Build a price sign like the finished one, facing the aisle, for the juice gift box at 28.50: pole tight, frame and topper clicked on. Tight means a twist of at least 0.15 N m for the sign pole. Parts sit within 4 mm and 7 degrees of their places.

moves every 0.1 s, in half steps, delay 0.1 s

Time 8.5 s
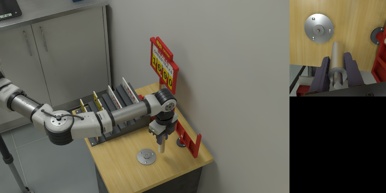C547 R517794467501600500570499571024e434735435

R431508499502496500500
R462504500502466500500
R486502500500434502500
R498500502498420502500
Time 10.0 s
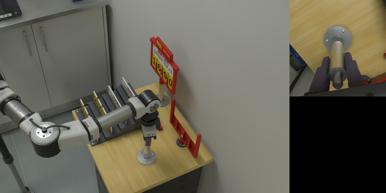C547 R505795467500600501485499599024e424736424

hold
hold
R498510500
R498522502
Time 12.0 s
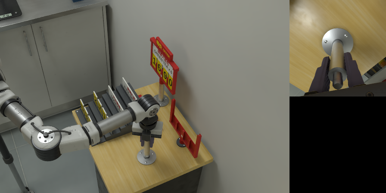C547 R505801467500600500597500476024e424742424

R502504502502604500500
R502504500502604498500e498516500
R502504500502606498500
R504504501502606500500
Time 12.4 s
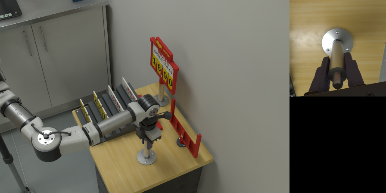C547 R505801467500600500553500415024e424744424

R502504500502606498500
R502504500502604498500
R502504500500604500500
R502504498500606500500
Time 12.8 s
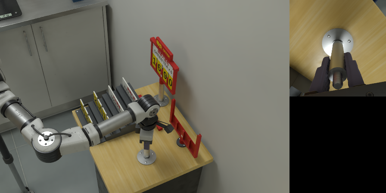C547 R505802467500600500479500402024e424745424

R502504498500606498500e500518502
R502504498500606500500
R500504498500606500500
R500504498500606498500
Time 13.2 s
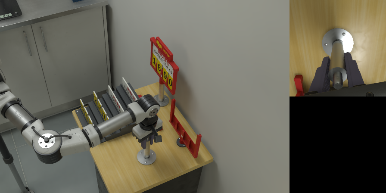C547 R505802467500600500416500446024e424748425

R500504498500604500500
R500504498500604500500
R500504498500606500500
R500504500500600500500
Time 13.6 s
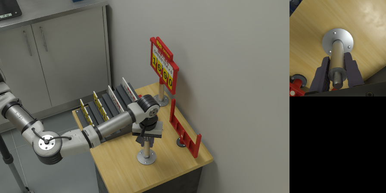C547 R505802467500600500404500530024e424750425

R498504500500562500500
R498504498500522500500
hold
R500504498500502500500
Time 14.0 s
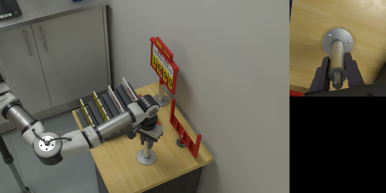C547 R505802467500600500416500554024e424751425

hold
R498504500500500500512
hold
hold
hold
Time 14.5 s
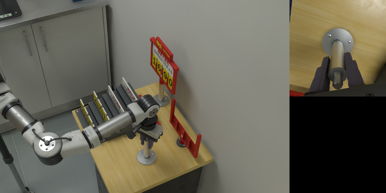C547 R505802467500600500416500555024e424751425

hold
hold
R502500500500494498500
R502500500500458498500
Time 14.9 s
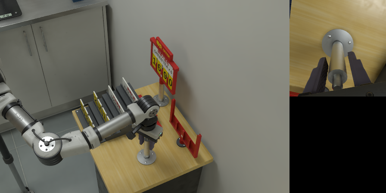C547 R504802467500600500416500554036e424751425

R500500498500418500500
R500500498500400500500e502496500
R500500500500398500500
R502500500500396500500
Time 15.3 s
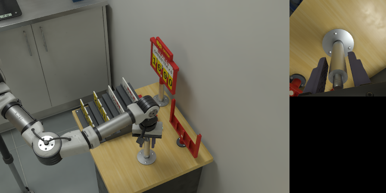C547 R505802467501600501400501498036e423750425

R502500500498396500500
R500500500500396500500
R500500500500396500500
R500500500500398498500
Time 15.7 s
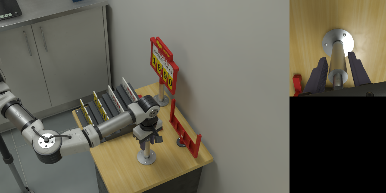C547 R505802466500600501430501428036e424747425

R502500502500398498500
R502500500500396500500
R500500500500396500500
R500500502500396500500e500498500
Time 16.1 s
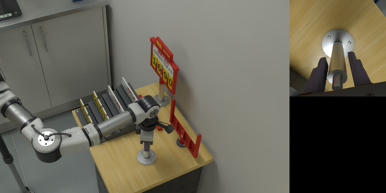C547 R505802467500600501500501400036e424745424

R500500502500398500500
R500500502500398500500
R500500500500396498500
R500500500500396498500
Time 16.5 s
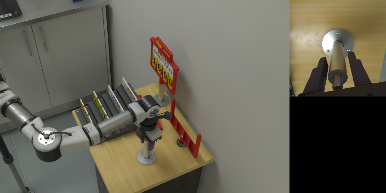C547 R505802467500600501570501428036e424744424

R498500500500396500500
R498500502500396500500
R500500502500398500500e500498500
R500500500498398500500
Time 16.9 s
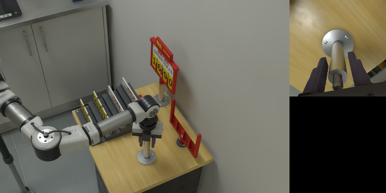C547 R505802467500600501600500498036e424742424

R500500500498396500500
R500498500500396500500
R498500500500398500500
R498500498500398500500
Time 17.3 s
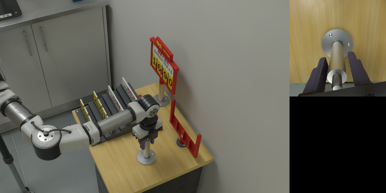C547 R505802467500600500573500568036e424741424

R500500498500396500500e500504500
R500500498500396500500
R500502500500404500500
R500500500500440500500
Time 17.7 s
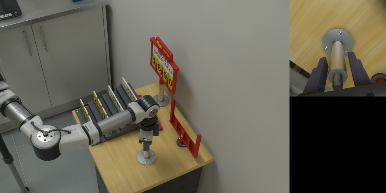C547 R504802467500600500505500600036e424741424

R500500500500478500500
hold
R500500500500500500464
hold
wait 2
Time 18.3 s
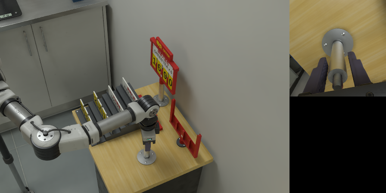C547 R504802467500600501487500599036e424740424

hold
hold
R500500500500508500500
R500500500500544500500
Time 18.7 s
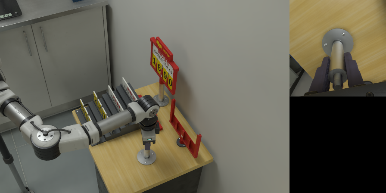C547 R504802467500600501488500599024e424740424

R500500502500582500500
R500500502500600500500
R500500502502604500500
R500500502502604500500
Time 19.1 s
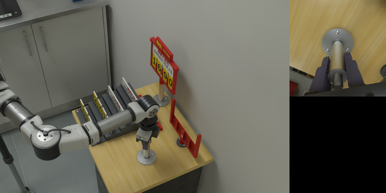C547 R504802467500600500546500589024e424740424

R500500502502604500500e498512500
R502500502502604500500
R502500502502604500500
R502500502502604500500
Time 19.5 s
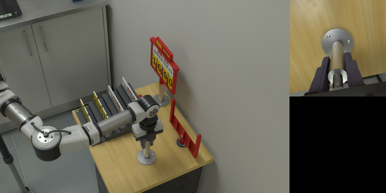C547 R505802467500600500595500531024e424742424

R502500502502604500500
R502500502502604500500
R502500500502604500500e496514499
R502500500502604498500
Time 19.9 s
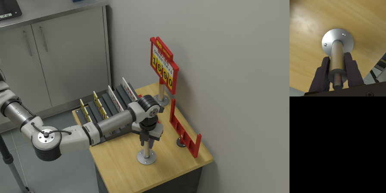C547 R505802467500600500589500455024e424742424

R502500500502604498500
R502500500502604498500
R502500500502604498500
R502500500502604498500
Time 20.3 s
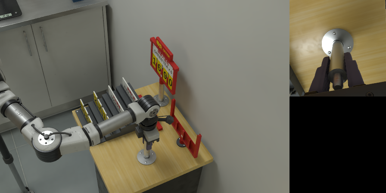C547 R505802467500600500532500405024e424744424

R502500500502604498500
R502500500500604498500
R502500498500604498500e496516499
R502500498500604498500
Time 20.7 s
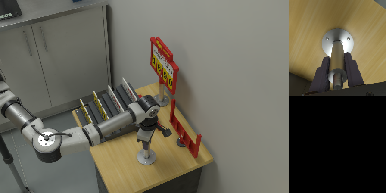C547 R505802467500600500456500410024e424745425

R500500498500604498500
R500500498500604498500
R500500498500604500500
R500500500500604500500
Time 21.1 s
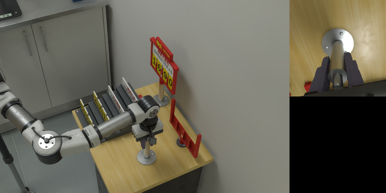C547 R505802467500600501406500466024e424748425

R500500500500604500500
R500500500500604500500
R500500500500596500500
R500500500500560500500
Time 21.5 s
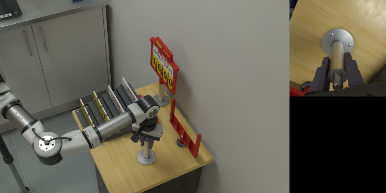C547 R505802467500600501409500542024e424750425

R500500500500522500500
hold
hold
R500500500500500500512
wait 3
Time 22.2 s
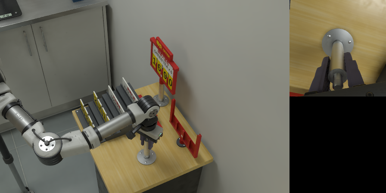C547 R505802467500600501418500557024e424751425

hold
hold
R500500500500492500500
R500500500500456500500e498502500
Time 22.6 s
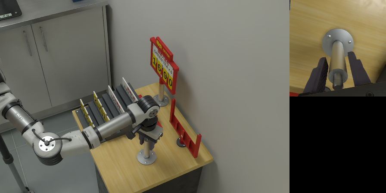C547 R505802467500600501418500557036e424751425

R500500498500418500500
R500500500500400500500
R500500500500398498500
R500500500500396498500
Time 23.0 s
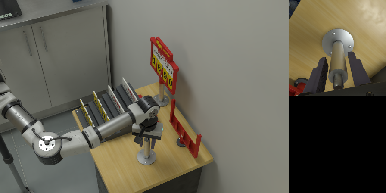C547 R505802467500600501400500500036e424749425

R502500500500396500500
R502500500498396500500
R500500500498396500500
R500500500500396500500e502496500
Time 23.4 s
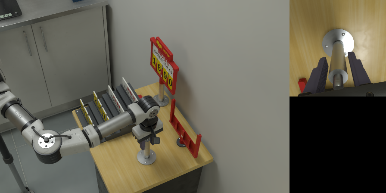C547 R505803467500600500429501430036e424746425

R502500500500396500500
R502500502500396500500
R500500500500396500500
R500500500500396500500
